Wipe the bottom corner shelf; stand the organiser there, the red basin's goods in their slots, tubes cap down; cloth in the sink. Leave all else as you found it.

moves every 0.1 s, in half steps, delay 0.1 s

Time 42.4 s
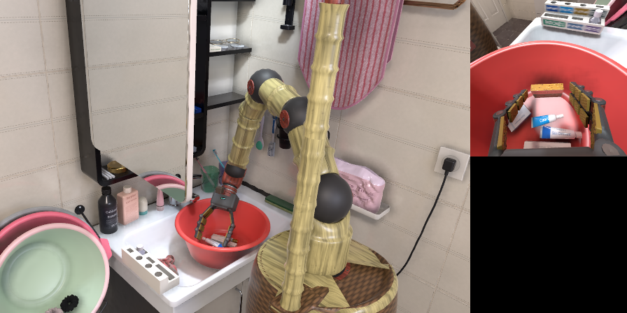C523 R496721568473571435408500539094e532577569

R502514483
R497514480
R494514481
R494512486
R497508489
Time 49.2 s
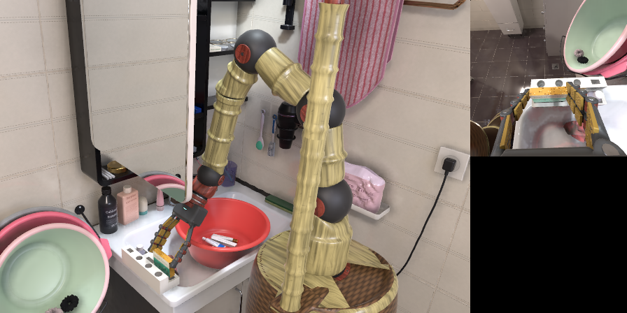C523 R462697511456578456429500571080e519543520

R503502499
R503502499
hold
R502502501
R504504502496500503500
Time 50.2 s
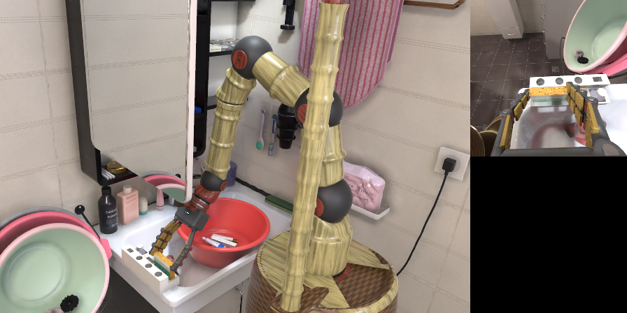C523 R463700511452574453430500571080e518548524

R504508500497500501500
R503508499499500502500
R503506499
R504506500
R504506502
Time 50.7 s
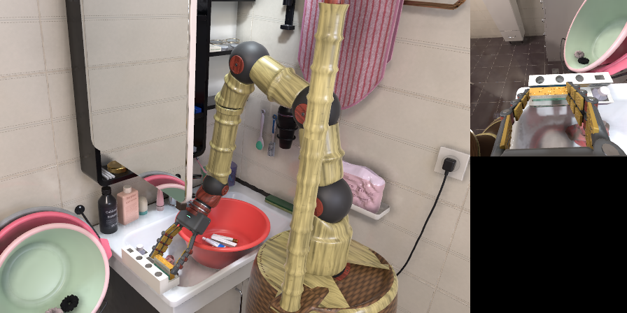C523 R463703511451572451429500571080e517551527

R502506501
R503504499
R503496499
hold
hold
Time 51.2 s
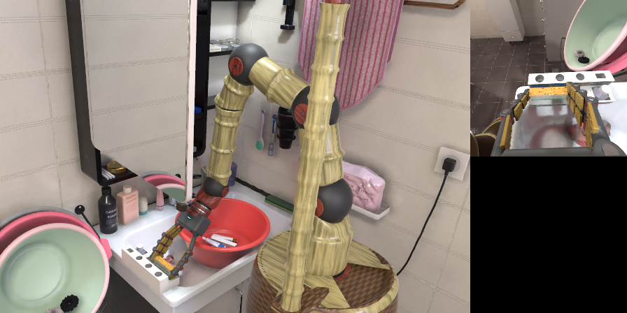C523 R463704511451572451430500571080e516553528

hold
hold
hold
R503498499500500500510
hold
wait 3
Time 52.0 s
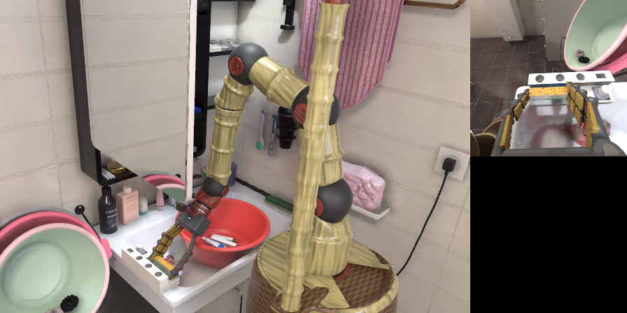C523 R463704511451572451430500571081e516552527

R502496501
R504490505
R510480510
R522466518500500500460
R535452528499500497460
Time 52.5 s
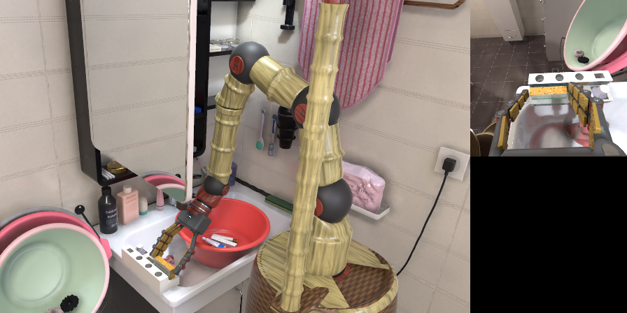C523 R464703512451572451430500571090e517551527

R549446540499500488460
R564456555500502475500
R577468564501502464460
R585478570502502458462
R586486573506504455500
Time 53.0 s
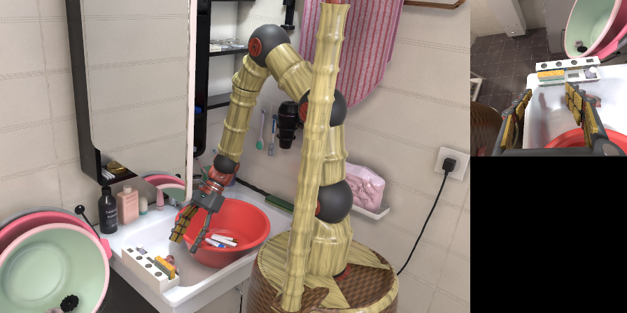C523 R479692524462579452432511572072e529539528

R582498576513506455500
R577510577521506457500
R571524579531506460500
R565538578537508461500
R557546576542508464500
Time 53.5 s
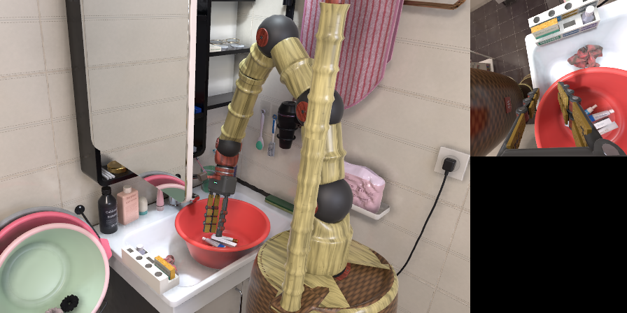C523 R500693545492593465444525579042e533534529

R549550574545506467500
R544552567545506472500
R539554562543506475500
R534560550535504480500
R531568535527502487500
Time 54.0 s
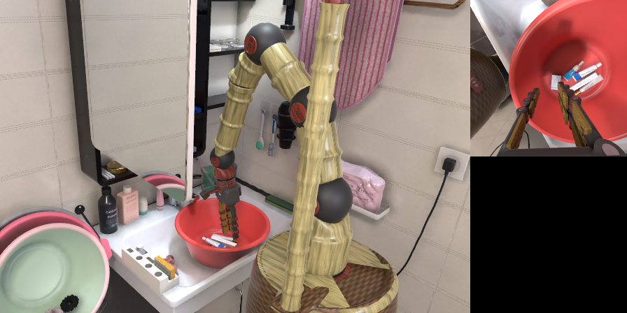C523 R514707563520598500456509589042e525541533

R525570518517500493500
R516566504508500498500
R510550498
R506532497
R503514499
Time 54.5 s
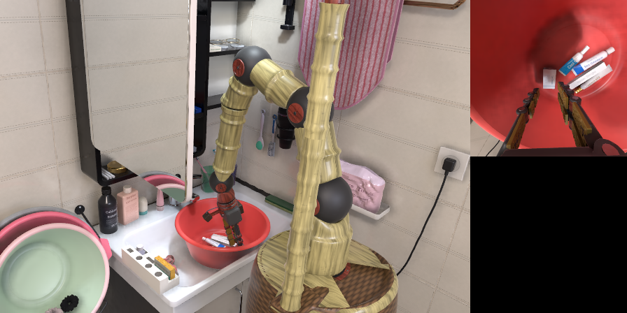C523 R520725568527596511457501590042e519557539

R503504499
hold
hold
R501498498500502500500
R502502501500508500500
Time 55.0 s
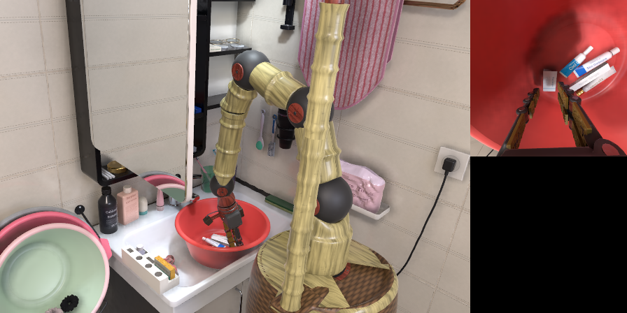C523 R520727568526596512457501590042e519559539

R503506504503512499500
R502508505503512499500
R502508501
R501508498
R501510498
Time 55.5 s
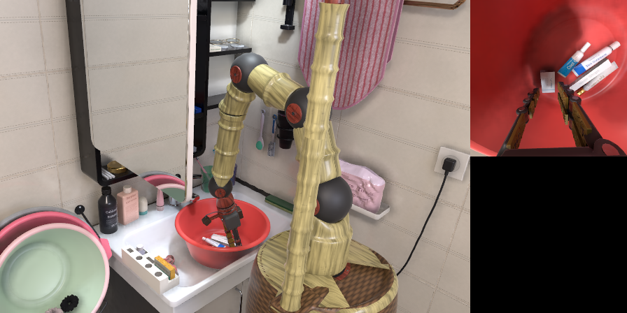C523 R520729569528595511464500593042e518561541

R503510499
R503508499
R503506499
R500506500
R500506500
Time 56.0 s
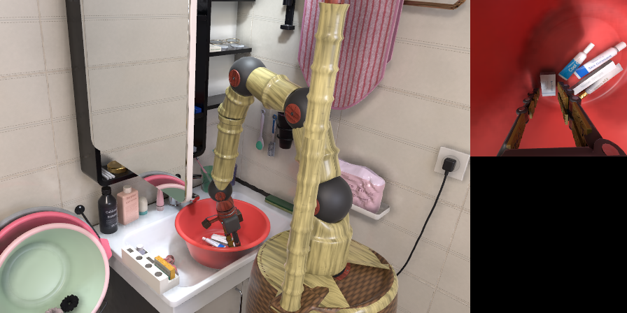C523 R520732569528595511464500593042e517564542

R503504499
R504504497
R503504499
R503498499
hold
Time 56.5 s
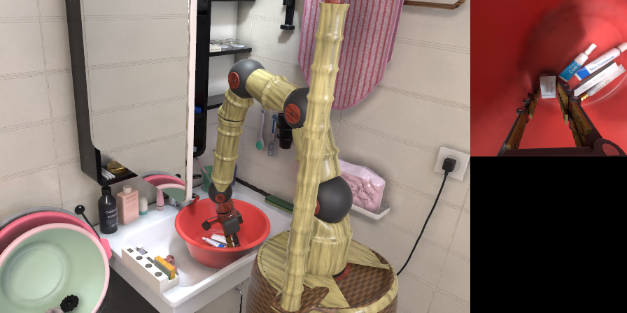C523 R520734569528595511464500593042e516565542

hold
hold
R501498498
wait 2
R501496498
R499494497
R491494495
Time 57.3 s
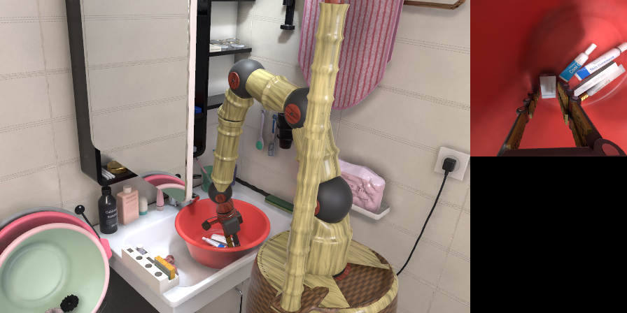C523 R520734569528595511464500593042e516565542

R482496491
R474498489
R471498487
R476498490
R489502494499500502483
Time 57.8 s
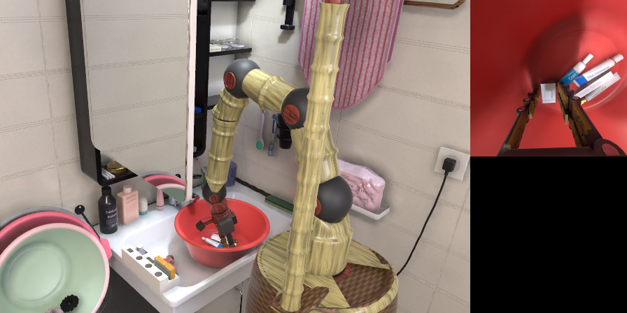C523 R515733567528595511464500593042e513565539

hold
hold
hold
hold
hold
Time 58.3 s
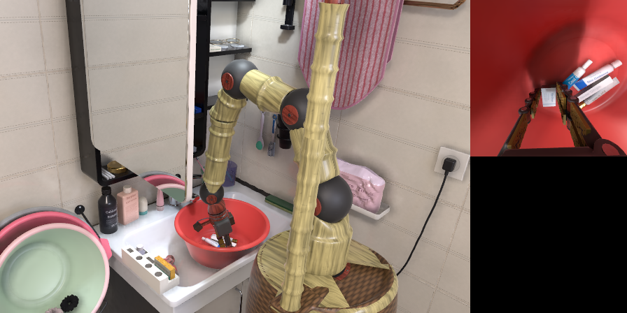C523 R513734566527596511464500593033e512566539

hold
R503490499500500500492
R503478499
R503470499
R504470497
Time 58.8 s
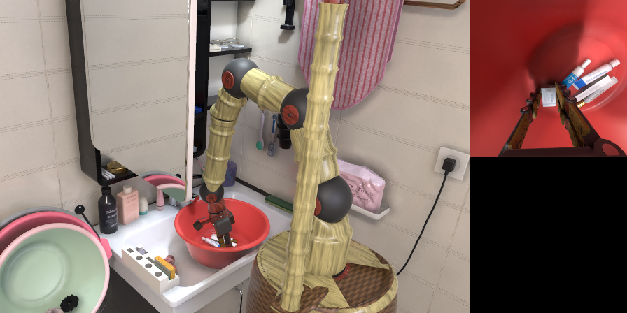C523 R513732566527596511464500593032e512564538

R503478499
R502488501
hold
hold
hold
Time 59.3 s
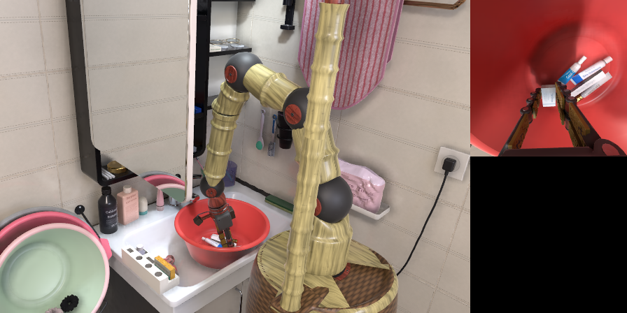C523 R513728566527596511464500593032e514560537

R501494498
R501474503
R498452504499500502500
R487426500490498510500
R477410492482494517500
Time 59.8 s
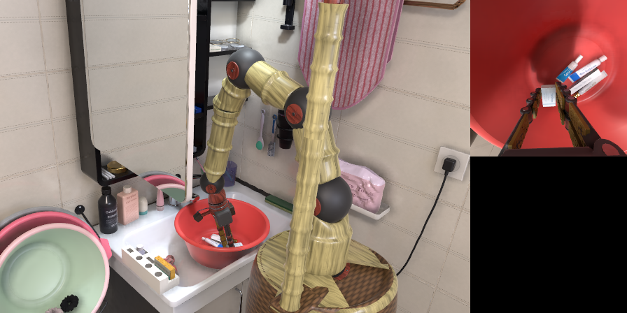C523 R513723567527596511464500593032e516556535

R471416487474492523500
R467434480472492526500
R465442481471492530500
R460438477469490533500
R453434470468488539500
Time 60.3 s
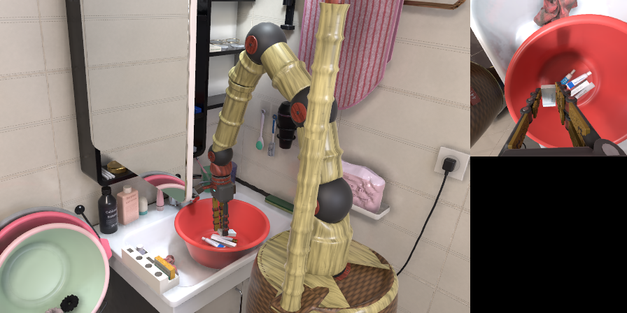C523 R504703563505600492457510590032e528539532

R443432463465488545500
R432436457463488548500
R423444450463488553500e508516532
R416458441464488555500e492530541
R413470438465490556500e478544550
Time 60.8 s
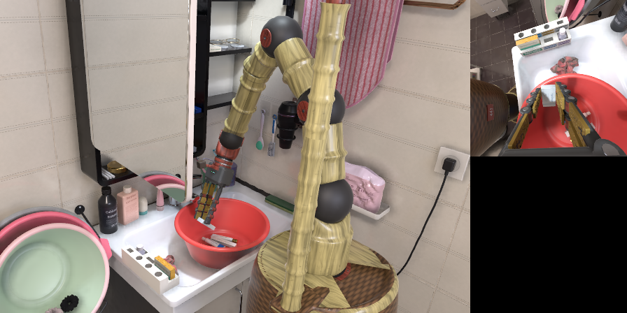C523 R487687552469587462442515580032e536535533

R410478431465490556500
R410486431468492555500
R418498433472496548500
R429512442478498541500
R448530454485500528500
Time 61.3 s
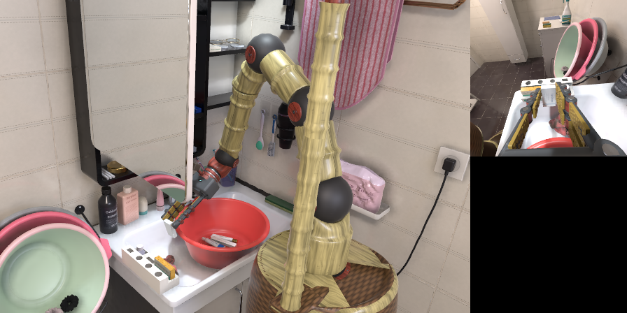C523 R463682535440550438430504571032e526550544

R464544465492500516500
R476550473
R484544478
R491530486
R498516492
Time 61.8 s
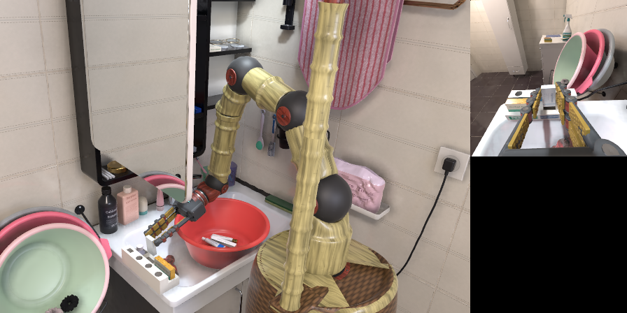C523 R452693527435537434429500570032e515566549

hold
hold
hold
R502498501
R504502502499502502500
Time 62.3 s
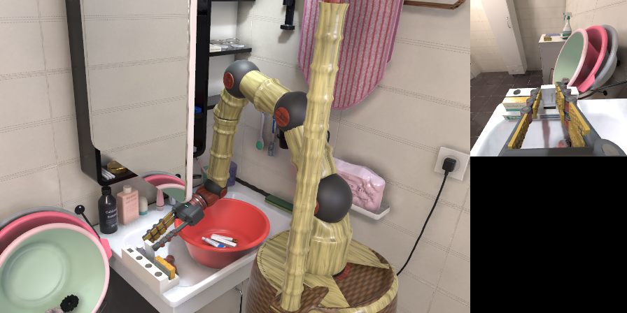C523 R452696526434538435429500571032e513568549

R504504502
R504504502
R503502499
R502502496
R500502496
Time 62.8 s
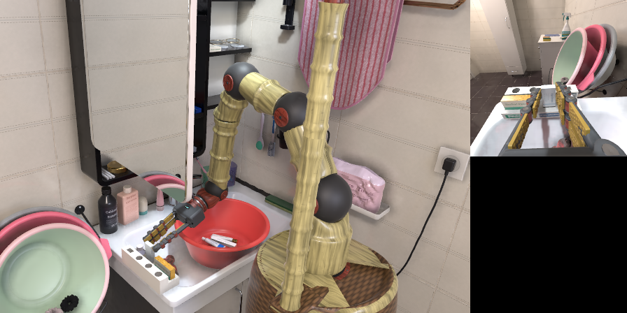C523 R452698526434537435430499571032e513569551

R501502498
R501502498
R501502498
R501504498497500501500
R504504502496500503500
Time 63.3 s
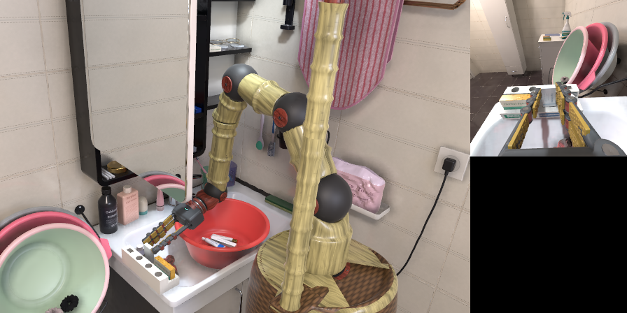C523 R451699526434537435430499571032e512571551

R505506503495500504500
R505506503494500506500
R506508501494500506500
R505506503494500506500
R504506502495500504500
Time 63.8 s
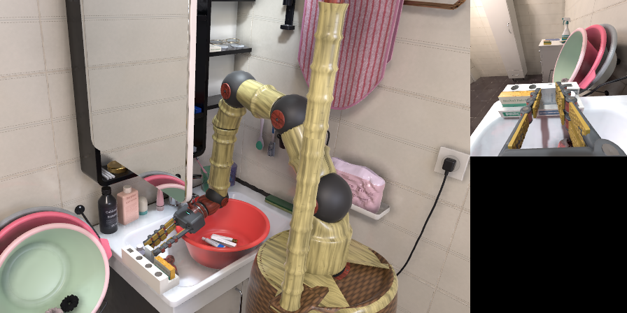C523 R452702526432531433430500571032e512576554

R504508500
R503508499
R503506499
R502502501
hold
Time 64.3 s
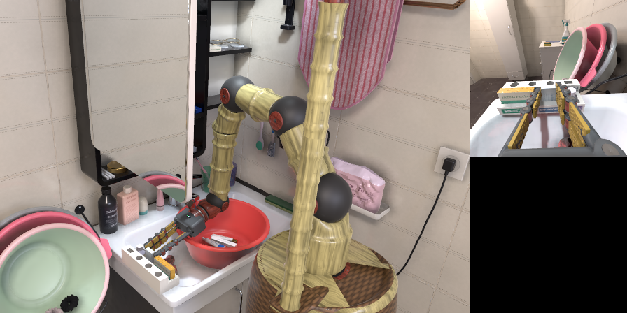C523 R452704526432529433430500571032e511581556

hold
R501496498500500500510
R501496498500500500506
hold
hold
hold
